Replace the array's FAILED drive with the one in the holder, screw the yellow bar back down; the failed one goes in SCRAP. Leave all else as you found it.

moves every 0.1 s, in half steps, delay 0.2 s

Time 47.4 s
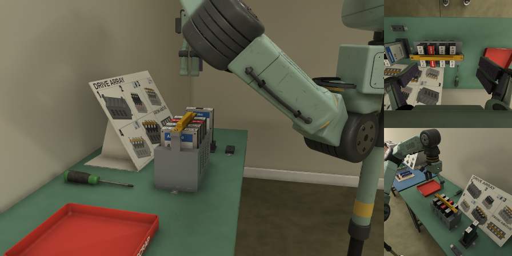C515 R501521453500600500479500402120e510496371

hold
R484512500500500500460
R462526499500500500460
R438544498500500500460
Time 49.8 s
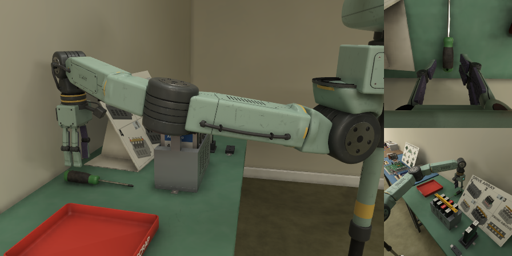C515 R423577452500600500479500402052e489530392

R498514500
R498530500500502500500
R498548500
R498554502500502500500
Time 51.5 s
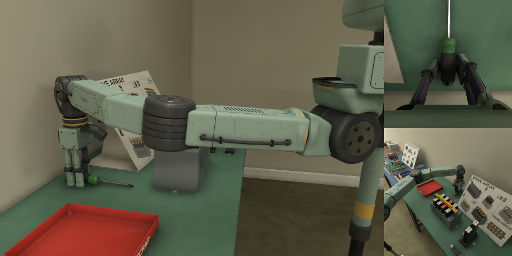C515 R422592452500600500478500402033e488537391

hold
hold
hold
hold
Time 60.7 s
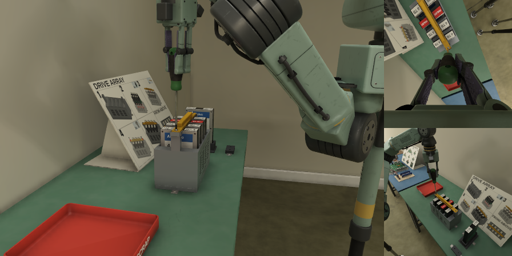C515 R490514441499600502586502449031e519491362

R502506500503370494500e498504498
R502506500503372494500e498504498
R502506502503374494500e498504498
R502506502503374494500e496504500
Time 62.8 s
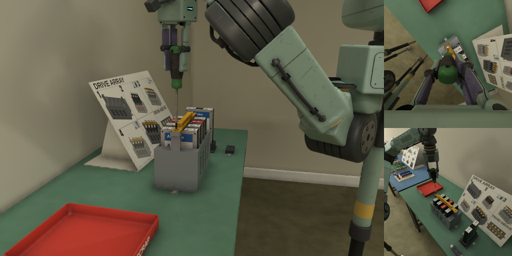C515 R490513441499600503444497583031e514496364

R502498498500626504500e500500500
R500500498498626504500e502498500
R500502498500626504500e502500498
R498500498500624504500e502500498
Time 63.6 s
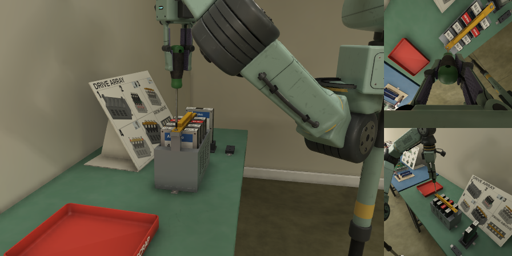C515 R490513440499600503593500537031e513497364

R498498500498626504500e500500502
R498500500498628504500e500498502
R498500502500626504500e500498502
R500500502500626504500e500500502
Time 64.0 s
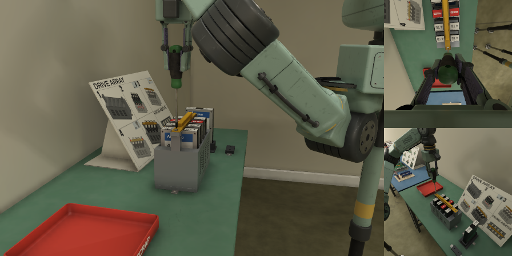C515 R490513440499600502587502451031e513497364

R500500502500624504500e500500502
R500500502498626504500e500498502
R500498502498628504500e500498502
R500500502500630504500e500500502
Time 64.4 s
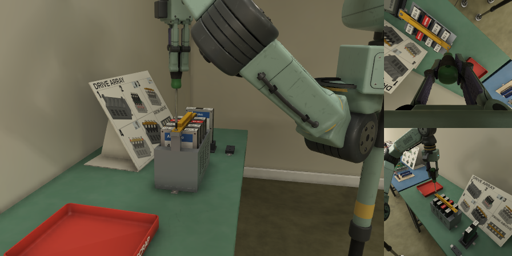C515 R489513441499600503518503402031e513497364

R500500502500626502500e500500502
R502500502500618502500e500500500
R502506502500578502500e498502498
R500512500500524502500
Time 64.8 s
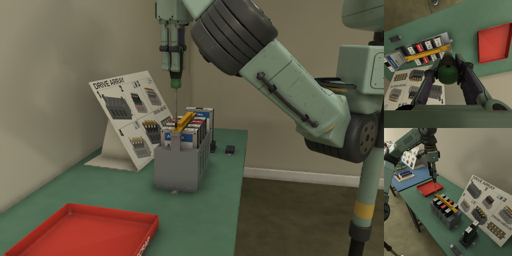C515 R489513441500600503434502425031e513497365

R498510498500456500500
R498504498500404498500
R498504498500378496500e537466490
R500504498500372496500e519484496
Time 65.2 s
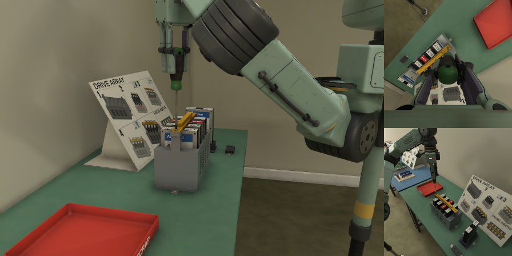C515 R489514441499600503441502419031e516494363

R500504498500372496500e504498499
R500504498500374496500e500500498
R500504498501372494500e500502498
R500504498501370494500e500502498
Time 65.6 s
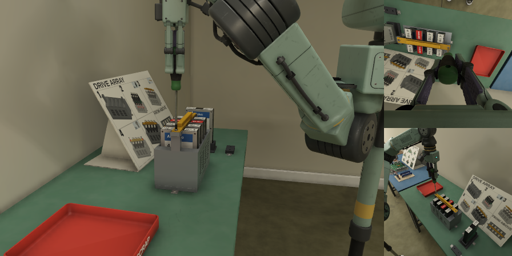C515 R490514441498600502525503403031e519491362

R502504498501374494500e498502498
R502504498500374496500e498502498
R502504500500374496500e498504498
R502504500503370494500e498504500
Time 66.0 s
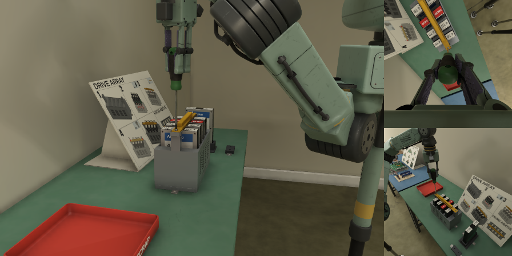C515 R490514440499600502586502449031e519491362

R502504500503372494500e498502498
R502504500502372496500e498504498
R502504502502370496500e498504500
R502504502503370494500e498504500
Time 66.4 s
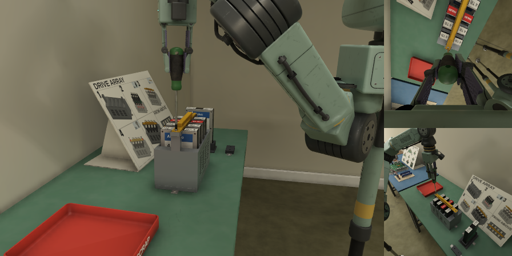C515 R490514440499600502594501535031e519491362

R501504504503370494500e498502500
R501504504502372496500e496502500
R500504504502374496500e496504501
R500504504502372496500e496504500
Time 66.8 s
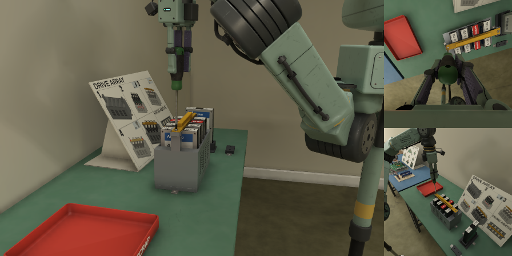C515 R490514441499600502530498595031e519491363

R498504502502374496500e496504500
R498504502502382496500e496504500
R498504502502420496500
Re498502500
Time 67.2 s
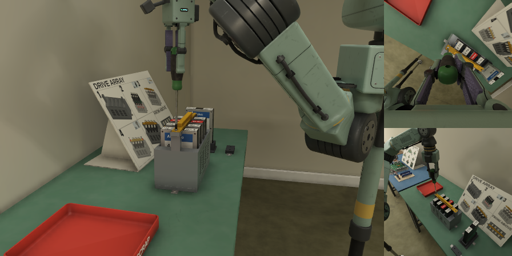C515 R490514441499600502446498584031e519491363

hold
hold
R500498502
R500492502500508500500e491508505
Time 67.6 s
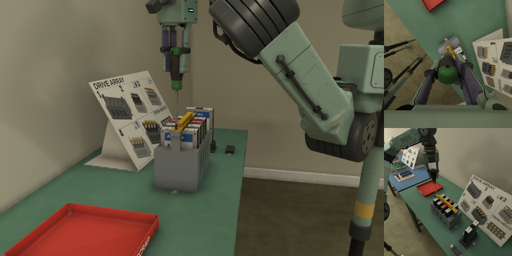C515 R490514441499600502427498568031e519491363

R500490500500548502500e471528508
R502494498500594502500e461540507
R502498498500622502500e473528505
R500500498500624504500e492508501
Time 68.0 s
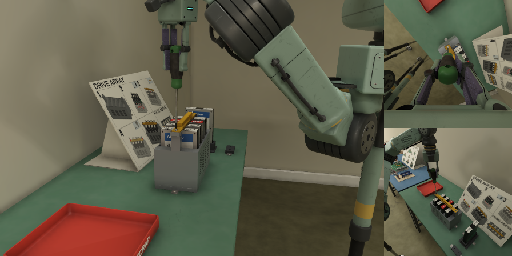C515 R490513441499600502453497588031e514496364

R500500498500626504500e500500498
R500500496500626504500e502500498
R498500498500628504500e502500498
R498500498500628504500e502498500
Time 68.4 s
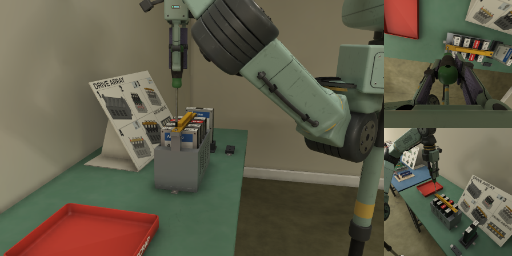C515 R490513441499600503528498596031e513497364

R498500498498628504500e502498500
R498500498498628504500e500500500
R498498500500628504500e500500500
R498498502500628504500e500498500
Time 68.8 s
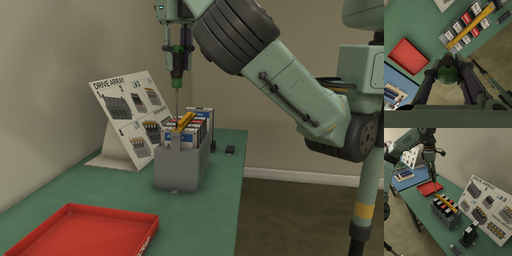C515 R490513440499600502596500528031e513497364

R498500500500624504500e500500500
R498500502500624502500e500500502
R498500502500626502500e500500502
R498500502500626504500e500498502
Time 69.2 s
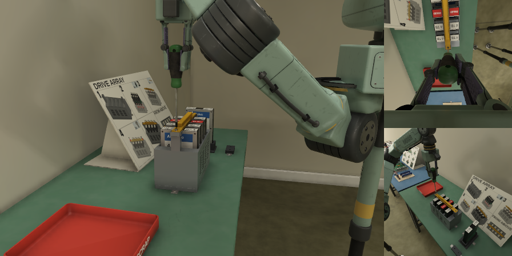C515 R490513440499600503581502442031e513497364

R500500502500626504500e500498502
R500500502500626504500e500498502
R500500502500626504500e500498502
R500498502500628504500e498500502
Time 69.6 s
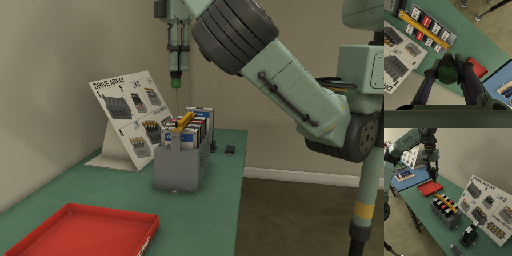C515 R489513441500600503507503400031e513497364

R502500502500628504500e498500502
R502500502500618504500e500500502
R502506500500576504500e500502498
R500512500500524502500
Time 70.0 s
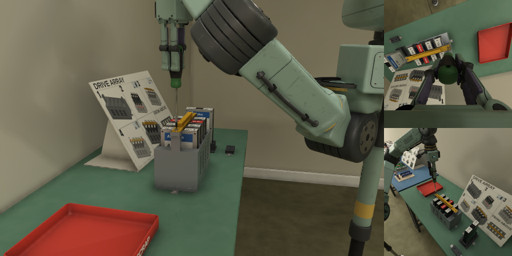C515 R489513441500600503434502425031e513497365

R498510500500456498500
R498506500500404496500
R498504498500378496500e537466490
R500504498500374496500e519486494
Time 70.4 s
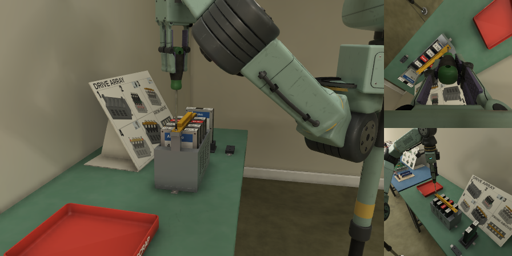C515 R489514441499600503433501426031e516494363

R500504498500374496500e504498499
R500504498501372494500e500500498
R500504498501372494500e499502496
R500504498501372494500e498502498
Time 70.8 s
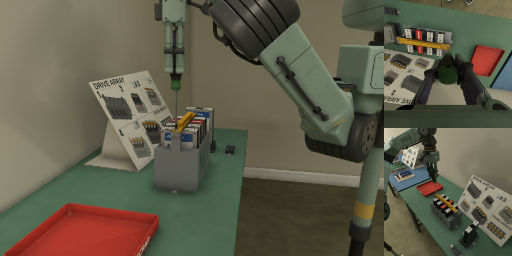C515 R489514441498600502514503401031e519491363

R502504498501372494500e498504498
R502504498500370496500e500504498
R504504499502370496500e500504496
R502504500503372494500e498504498
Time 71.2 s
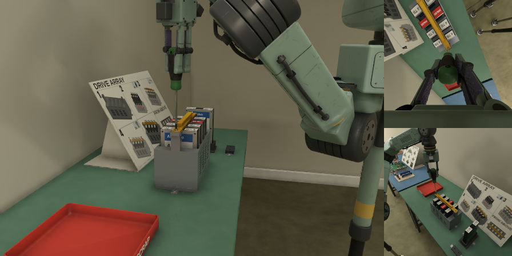C515 R490514440498600502592502460031e519491362

R502504500503372494500e498502498
R502504502503374494500e498502500
R502504502502370496500e498504500
R502504502502372496500e496504500
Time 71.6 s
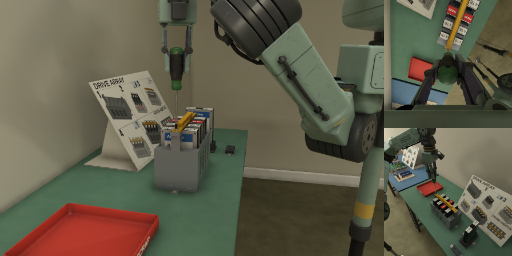C515 R490514440499600502589500546031e520491362

R501504504502372496500e496504500
R500504504502372496500e496502500
R500504504502370496500e498504500
R498504504502372496500e496504500
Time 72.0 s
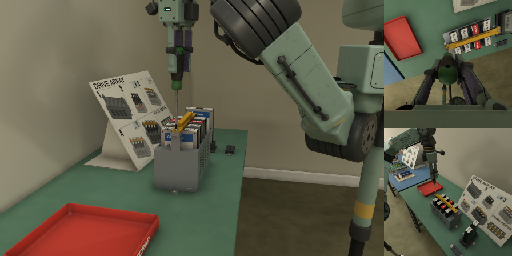C515 R491514441499600502519499598031e519491363

R498504504502374496500e498504500
R498504504502378496500e496504500
R498504502502420498500
R500504502502466498500
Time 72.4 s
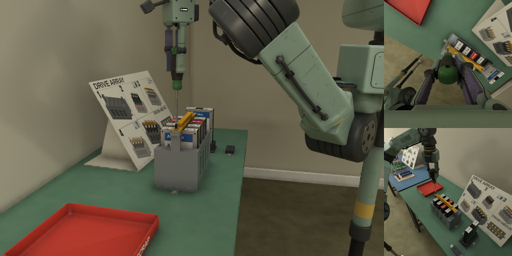C515 R490514441499600502437498578031e519491363

hold
hold
R500496502e492508501
R500492500500508500500e485512504
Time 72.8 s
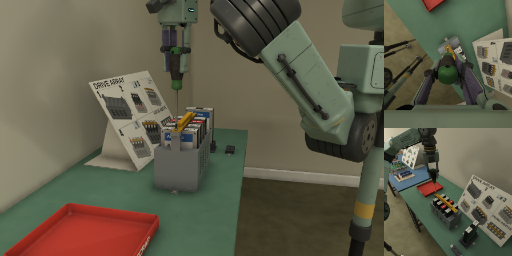C515 R490514441499600502427498568031e519491363

R500490500500548500500
R500496498500594502500e463538508
R502500498500622504500e473528505
R500502498500624504500e494510499
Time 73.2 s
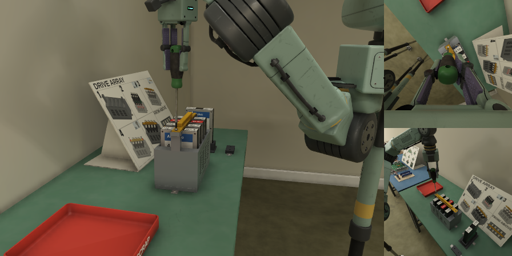C515 R490513441499600502453498588031e514496364

R502498498500624504500e502500498
R500498496500628504500e502500498
R499500496500628504500e502498498
R498500498498626504500e502498498
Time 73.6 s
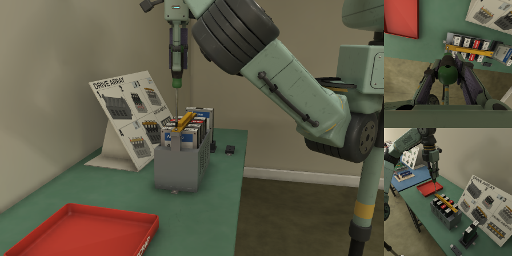C515 R491513441499600503538498592031e513497364

R498500498498628504500e500498500
R498500500500626504500e500500500
R496500500500628502500e500500500
R496500500500626502500e500500500
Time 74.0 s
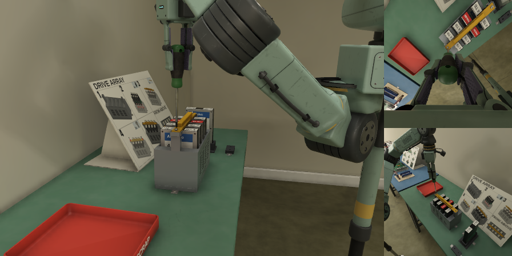C515 R490513440499600502596500527031e513497364

R496498500500628504500e500498502
R498500502500626504500e500500502
R498498502500628504500e500498502
R500500502500626504500e500498502
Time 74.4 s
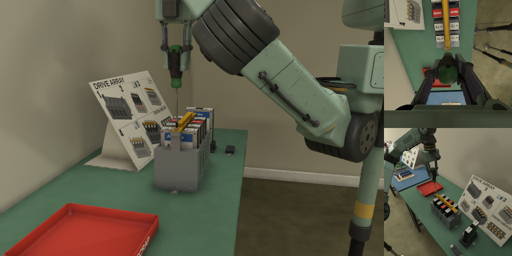C515 R489513440499600503581502442031e513497364

R500500502500626504500e500498502
R500500504500626504500e500500504
R500498504500628504500e498500504
R500500504500626504500e498500504
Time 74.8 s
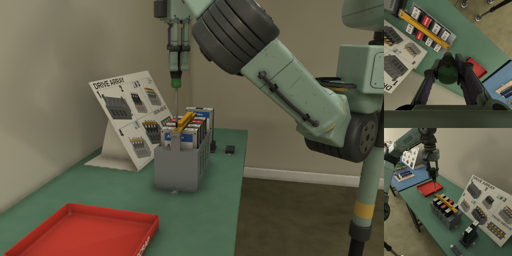C515 R489513441499600503506503400031e513497364

R502500502500626504500e500498502
R502502502500618504500e500500500
R502506500500580504500e500502498
R500512500500524502500
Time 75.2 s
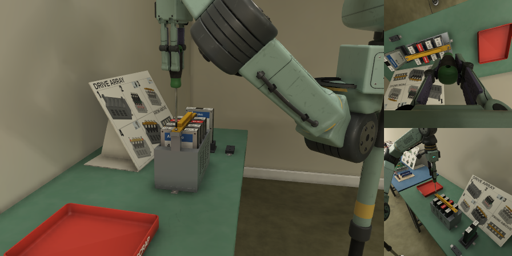C515 R489513441499600503428501431031e513497365

R498510498500456498500
R498504498500406496500
R498504498500378496500e533466492
R500504498500370496500e517482496
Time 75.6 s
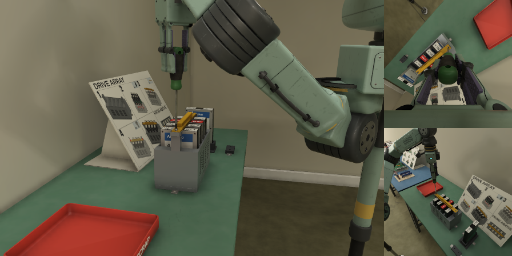C515 R489514441499600503440502420031e516494363

R498504498501370494500e504496499
R498504498501370494500e502500498
R500504498501372494500e500502498
R502504498500372496500e500504496
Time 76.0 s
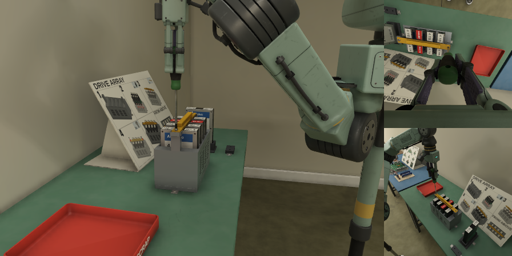C515 R489514441499600502525503403031e519491363

R502504498500372496500e500504496
R502504498503370494500e499504496
R502504498503368494500e499504496
R504504500503370494500e498504498
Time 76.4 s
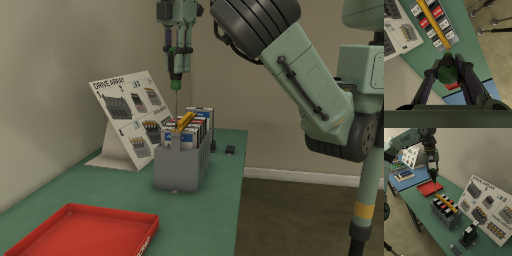C515 R490514440498600502586502449031e519491362

R504504502502370496500e498504498
R504504502502372496500e498502498
R502504502503372494500e498504498
R502504502503372494500e498504500
